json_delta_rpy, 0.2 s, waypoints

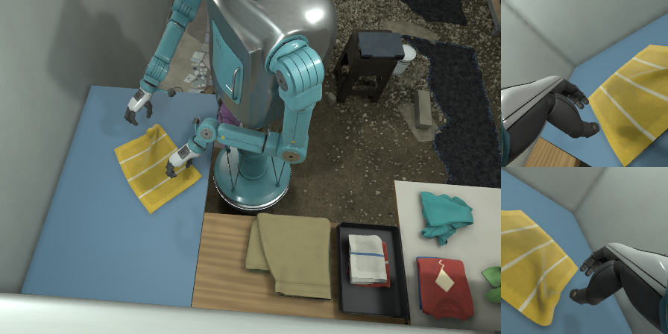R 429 -165 123, 17 4 -98, 96 21 18, 42, tips 15 18 124, 21 75 125, 4 75 125. L 380 107 123, 17 2 -99, -98 -11 -17, 43, tips 15 -18 124, 21 -75 125, 4 -75 125. Base. Camera 392 635 1213, -21 -35 -92, -88 48 2

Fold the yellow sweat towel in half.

{"right": {"position": {"x": 3.8, "y": 3.1, "z": -6.0}, "rotation": {"roll": -0.1, "pitch": 0.7, "yaw": -0.5}, "grip": 0.54, "thumb": {"thumb_x": 0.0, "thumb_y": -5.0, "thumb_z": 0.0}, "index": {"index_x": 0.0, "index_y": 5.0, "index_z": 0.0}, "middle": {"middle_x": 0.0, "middle_y": 5.0, "middle_z": 0.0}}, "left": {"position": {"x": 6.7, "y": 2.0, "z": -6.0}, "rotation": {"roll": -0.1, "pitch": 0.7, "yaw": 0.0}, "grip": 0.55, "thumb": {"thumb_x": 0.0, "thumb_y": 5.0, "thumb_z": 0.0}, "index": {"index_x": 0.0, "index_y": -6.0, "index_z": 0.0}, "middle": {"middle_x": 0.0, "middle_y": -6.0, "middle_z": 0.0}}, "base": {"forward": -0.1, "left": -0.1, "turn_left": 0.0}}
